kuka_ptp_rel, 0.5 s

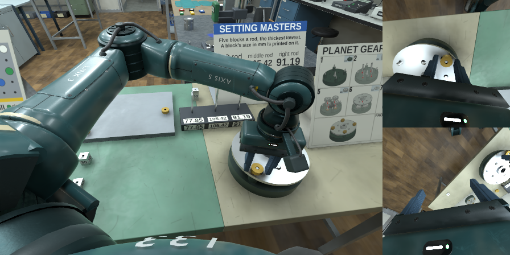R joints -16 134 39 100 -46 96 -147, 382 -291 334, 0 0 -100, 0 100 0, 110. L joints 94 23 -94 107 -87 87 -76, 394 33 83, 0 0 -100, -33 94 0, 38. Torso joints 372. Base. Head 30 43. Camera 101 42 445, 63 37 -69, 51 -86 0

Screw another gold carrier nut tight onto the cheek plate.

R: PTP_REL {A1 -0.05, A2 0.01, A3 -0.01, A4 0.02, A5 -0.02, A6 -0.06, A7 0.01}
L: PTP_REL {A1 4.06, A2 16.33, A3 0.63, A4 11.20, A5 3.86, A6 1.80, A7 16.56}
